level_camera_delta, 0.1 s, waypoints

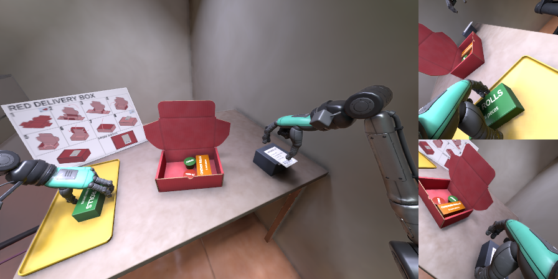R 224 266 353, -5 100 8, -50 -9 86, 70, tips 15 4 124, 24 89 125, 6 89 125, -10 41 66, -21 39 60. L -380 434 278, -5 99 12, -94 0 -35, 82, tips 15 2 124, 24 -95 125, 6 -95 125, -10 -41 66, -22 -39 60. Base. Head -10 26. Camera 1287, 2 56 83, 100 -3 0

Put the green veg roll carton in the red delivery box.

R500500500500500500499t500500500i500500500r500500500l500500500 L500504499500500500500t500500500i500500500m500500500r500500499l500500500 B500500500 E501501
